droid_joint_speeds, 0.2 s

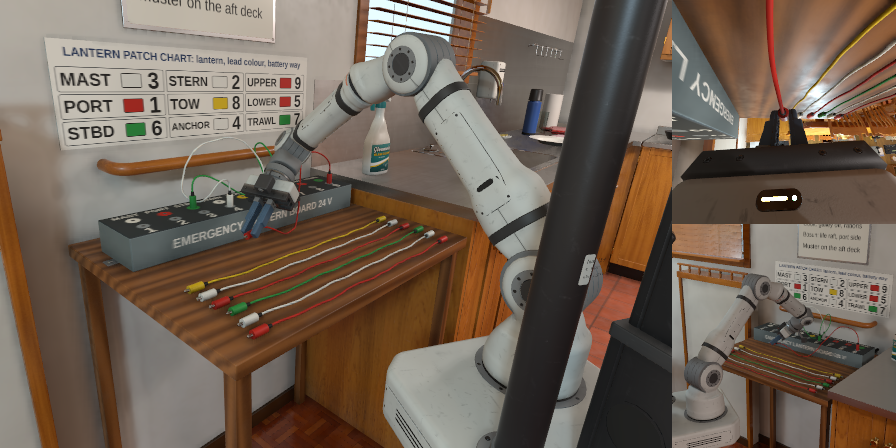R joints -24 39 88 45 79 49, 493 361 60, -51 53 -67, -70 -71 -2, 13. Torso joints 382. Base. Camera -376 521 392, 87 -35 -33, -35 -93 6

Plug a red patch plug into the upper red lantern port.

[0.11, -0.29, -0.25, -0.48, 0.18, -0.08, 0.94, 0.000, 0.000, 0.000, 0.00]
